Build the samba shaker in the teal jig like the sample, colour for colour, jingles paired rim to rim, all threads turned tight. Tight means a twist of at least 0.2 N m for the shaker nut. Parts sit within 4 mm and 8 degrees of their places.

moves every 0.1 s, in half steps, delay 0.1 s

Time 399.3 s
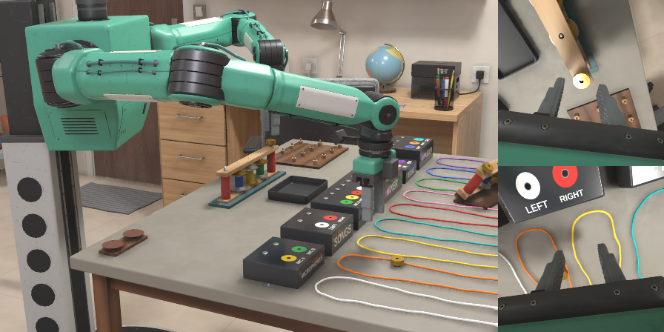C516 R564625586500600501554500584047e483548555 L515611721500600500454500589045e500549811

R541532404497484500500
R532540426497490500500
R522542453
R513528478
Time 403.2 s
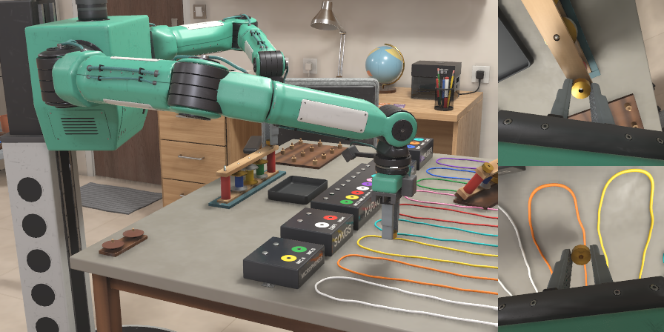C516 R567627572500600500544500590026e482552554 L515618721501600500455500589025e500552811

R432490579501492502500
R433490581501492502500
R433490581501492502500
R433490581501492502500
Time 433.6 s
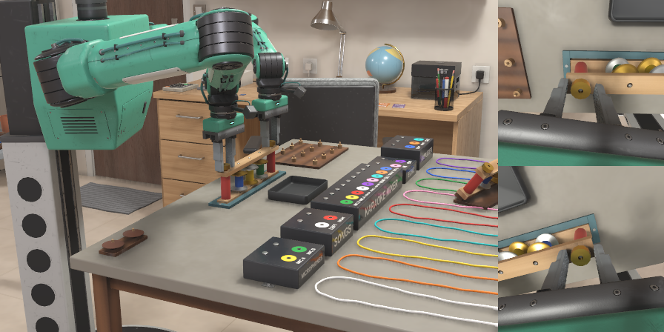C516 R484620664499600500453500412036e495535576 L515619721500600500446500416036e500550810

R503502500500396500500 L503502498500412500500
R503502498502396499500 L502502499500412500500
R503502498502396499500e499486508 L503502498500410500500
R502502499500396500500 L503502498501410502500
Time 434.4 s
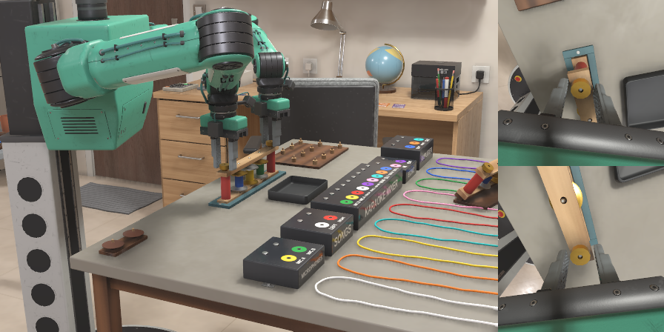C516 R484620664500600500588500453036e495535576 L515619721500600500570500429036e500550810

R502504499500396500500 L503502498500412500500
R502502499500396500500 L502502499500412500500
R503502500500396500500e500486507 L502504499501410502500e493492510
R503502500500396500500 L503502498501410502500
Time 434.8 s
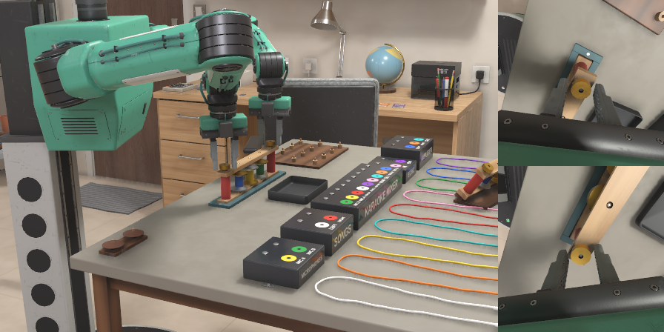C516 R484620664500600500596500529036e495536576 L515619722500600500599500488036e500551810

R503502498500396500500 L503502498500412500500
R503502498500396500500e500486507 L503502498500412500500
R502504499500394500500 L502502496500410500500
R503504500500394500500 L503504498500410500500e490494510
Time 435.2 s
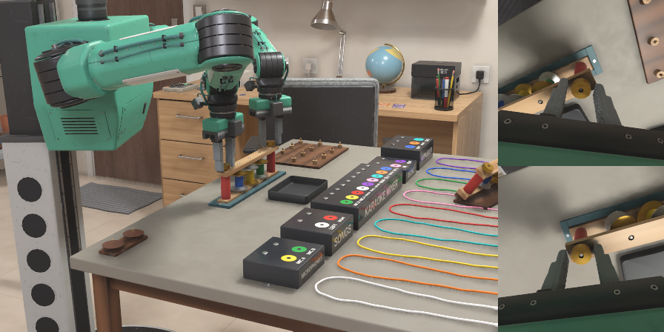C516 R484620664500600500547500588036e495535576 L515619721500600500585500553036e500551810

R503502500498396501500 L502504499500412500500
R503502498498396501500e501484512 L502502499500412500500
R502502499500396500500 L503502498500410500500
R502502499500396500500 L503504498501410502500e491492512
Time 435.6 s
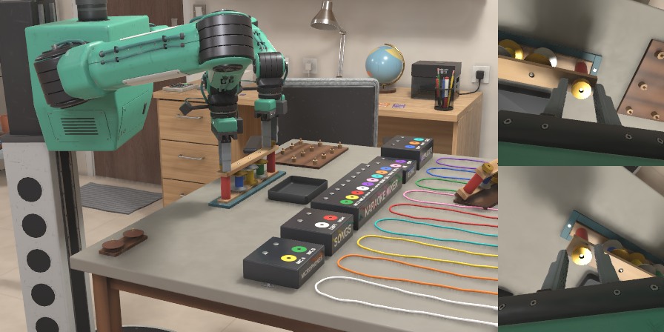C516 R484620664500600500470500595036e495536576 L515619721501600500534500594036e500552810

R502502499500396500500e502486509 L503504498501412502500
R504502499500396500500 L503502498500412500500
R503504500500420500500 L500502497500430500500
R503504500500462500500 L502504499500466500500
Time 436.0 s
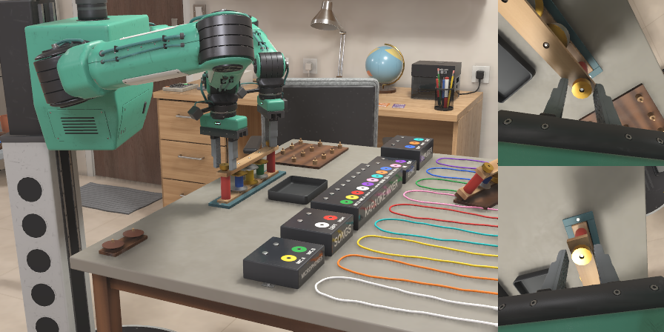C516 R484620664500600500413500548036e495536576 L515619721500600500469500595036e500552810

R502502499500490500500 L503502498
hold
R503502498501500502476 L502502499500500500476
hold
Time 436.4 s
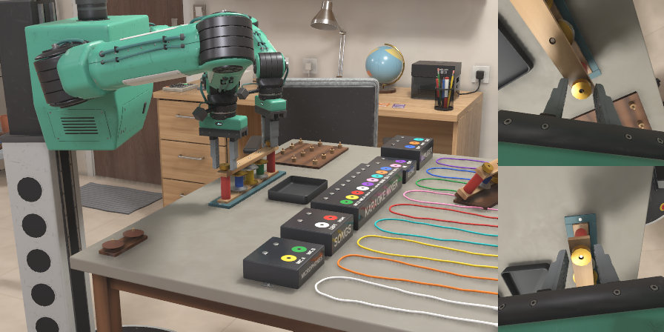C516 R484620664500600500408500540035e495536576 L515619721500600500461500592036e500552810

L503502498
hold
R503502500500524500500 L503502498500520500500
R503502500500566500500e501480514 L503502498500556500500
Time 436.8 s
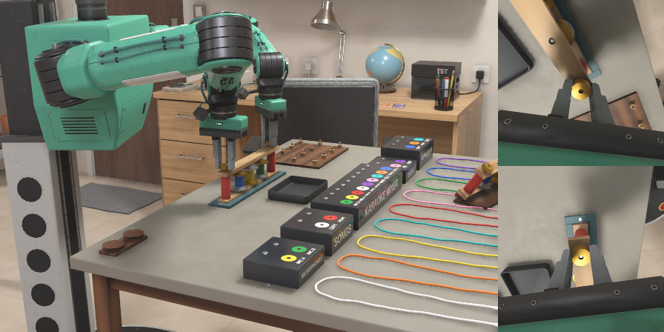C516 R484620664499600500409499542024e495536575 L515619721500600500463500593024e500552810

R503502500500596500500 L502502499500580500500
R503502500500604500500 L502502499500586500500e490486510
R504502499500604500500 L503502498501586502500
R504502499500604500500e500486507 L502502496501586502500
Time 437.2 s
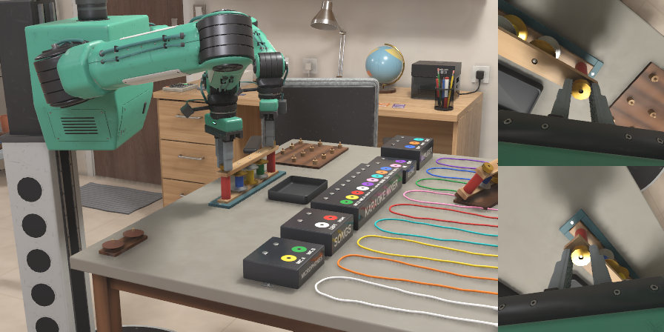C516 R484620665500600500457500590024e495536576 L515619722500600499520501598024e500552811

R503502498500606500500 L500502497500588500500
R503502498500606500500e499482508 L500502497500588500500e492488509
R503502498500604500500 L502502496502586499500
R503502498502604499500 L502502496502586499500
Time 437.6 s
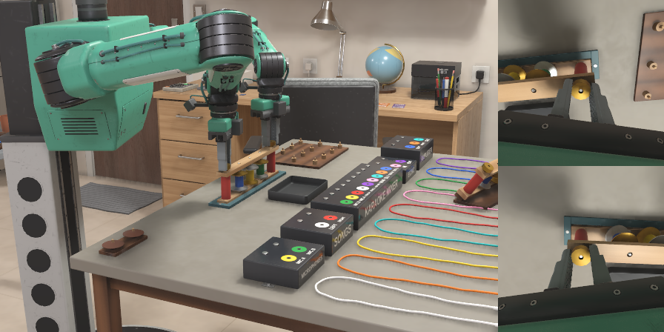C516 R484620665499600500534501594024e495536576 L515619722500600499575501566024e500551811

R503502498502606499500 L502502496500588500500
R503502498500606500500e500482510 L502502496500588500500e492488509
R503502498500604500500 L502502496500586500500
R503502498500604500500 L502502496500586500500
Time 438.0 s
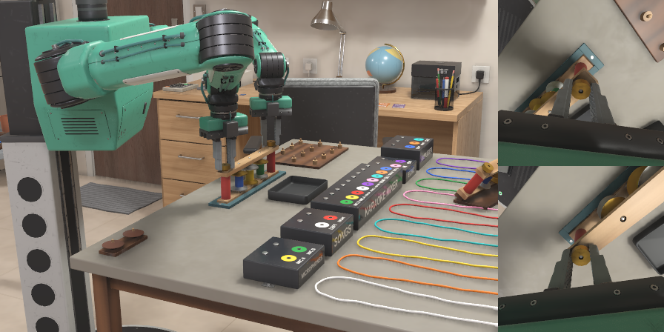C516 R484620665499600500591501542024e495536576 L515619722500600499600500506024e500551810

R503502498500606500500e501484512 L502502496500588500500e487490510
R503502498500606500500 L500502497499588498500
R503502498500604497500 L500502497500588497500
R503502498500604500500e499484508 L502502496502586499500e494488509
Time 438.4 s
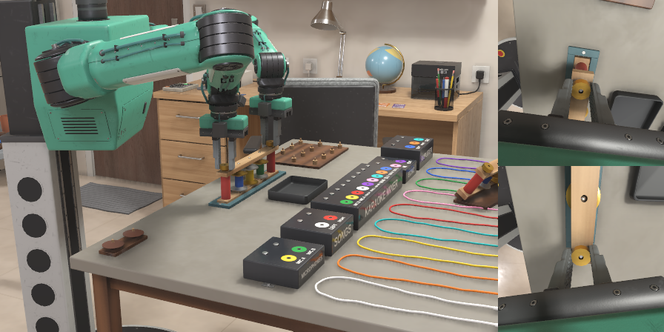C516 R484620665499600500594501465024e495535576 L515619722500600499583500444024e500551810

R503502498500606500500 L502502496500586500500
R503502498500606500500 L502502496500588500500
R503502498500604500500e500484510 L500502497500588500500e490490510
R503502498500604500500 L500502497500586500500
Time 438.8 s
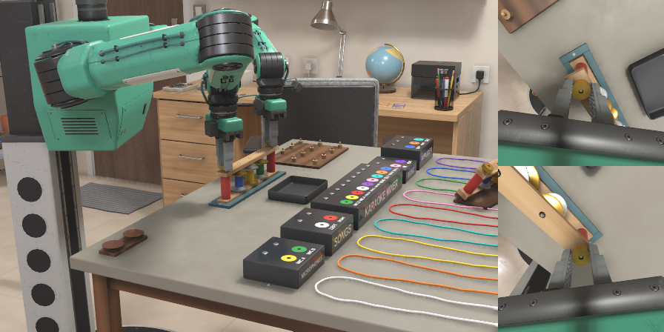C516 R484620665499600500541500409024e495535576 L515619722500600500531500405024e500551810

R502502499500606500500 L500502497500586500500
R502502499500606500500e500484510 L500502497500588500500e493490510
R502502499500604500500 L500502497500588500500
R502502499500604500500 L500502497500586500500
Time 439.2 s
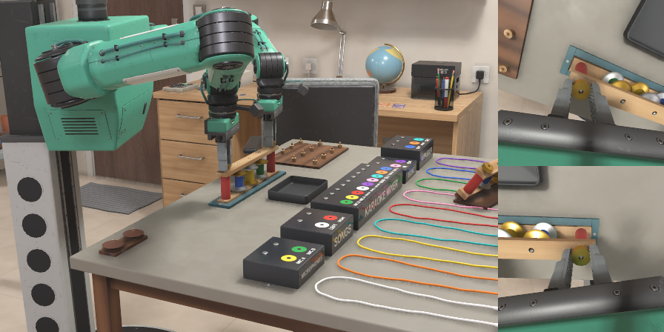C516 R484620664500600500464500407024e495535577 L515619721500600500467500406024e500550810

R503502498501582502500e499484508 L502502499501568502500
R504502499501542502500 L503502498501534502500
hold
hold
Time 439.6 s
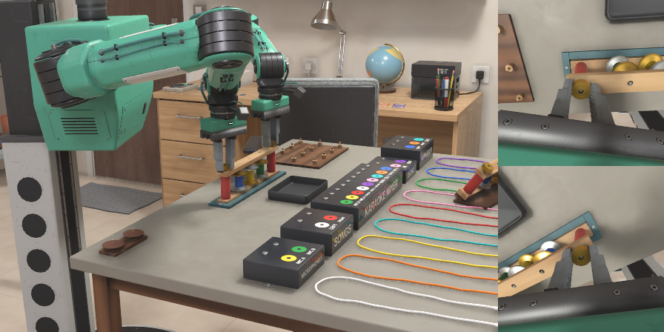C516 R484620664499600500426500433024e495534577 L515619721500600500434500425024e500550810

hold
R503502500500534500500
R503502500500564500500
R504502499500548500500
R504502499500520500500
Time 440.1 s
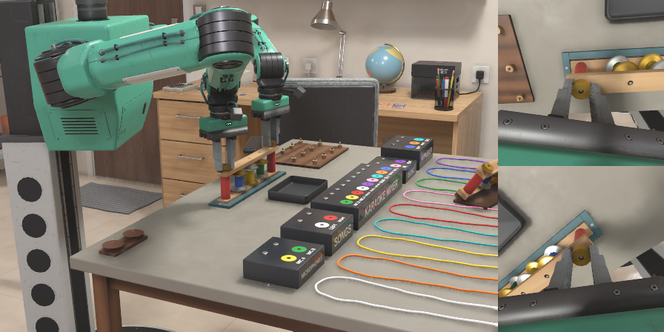C516 R484620664499600500411500455025e495534577 L515619721500600500434500425024e500550810

hold
hold
R504502499502502499520 L500502497500502500521
hold
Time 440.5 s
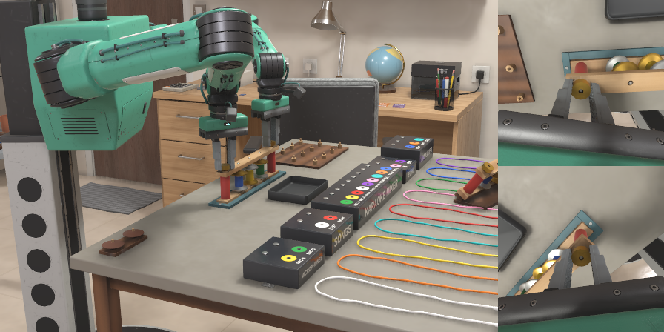C516 R484620664499600500409499458025e495534577 L515619721500600500434500425024e500550810

hold
hold
R503498500 L503498498
R502472499 L502472499
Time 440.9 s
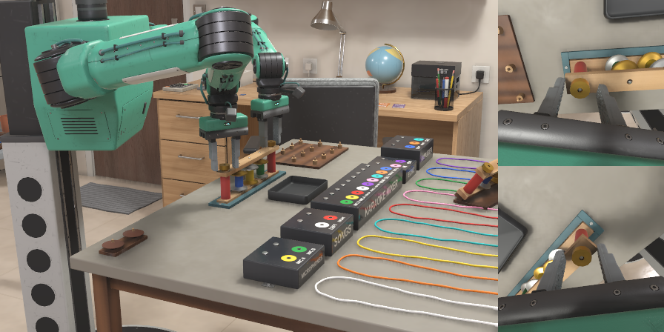C516 R484620664500600500409500459045e495534576 L515619721500600500433500426045e500550810

R500444497500500500515 L503444500500498500515e480462520
R500426483 L505426514e469454526
R496422465 L507422532
R495434444 L510432553
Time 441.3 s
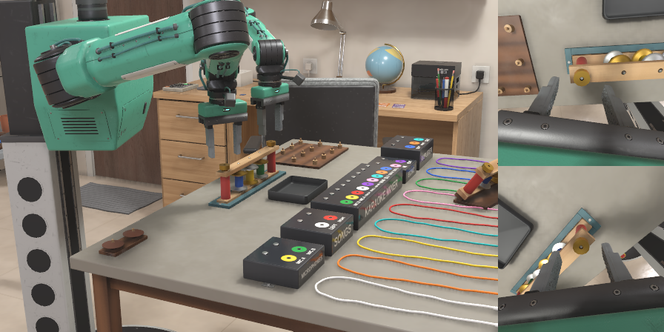C516 R484609663500600500409500459060e492528573 L515608723501600500434500425060e498545812

R493450430e435458431 L512448566
R495464436 L512466559
R495476454 L510478543
R499490476 L507490522
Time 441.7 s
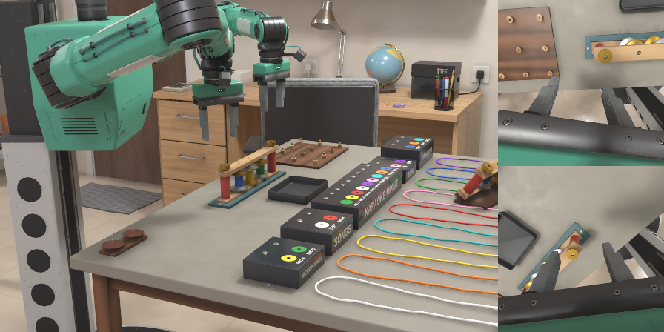C516 R482597650500600501409501459060e479523559 L517596736501600499434500425060e487542821

L505498506
R504502499 L504502499
hold
hold
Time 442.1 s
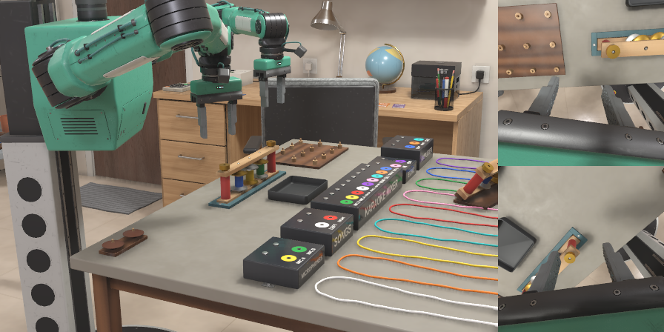C516 R481595647500600500409500459060e477522556 L517594739501600500434500425060e485542823

hold
hold
hold
hold
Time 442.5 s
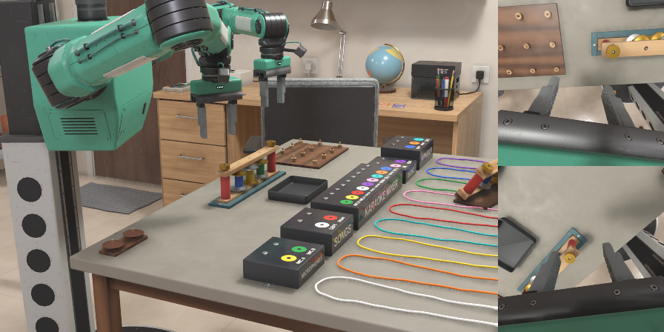C516 R481595647500600500409500459060e477522556 L517594739501600500434500425060e485542823

hold
hold
hold
hold
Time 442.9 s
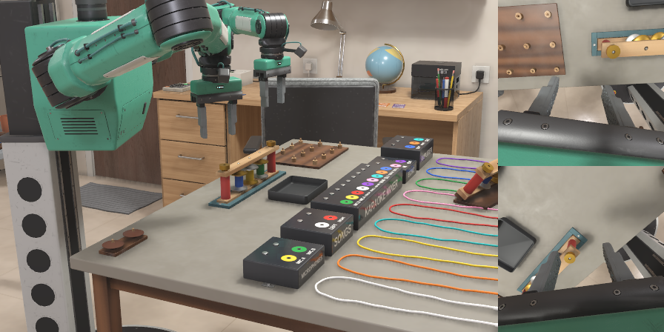C516 R481595647500600500409500459060e477522556 L517594739501600500434500425060e485542823

done
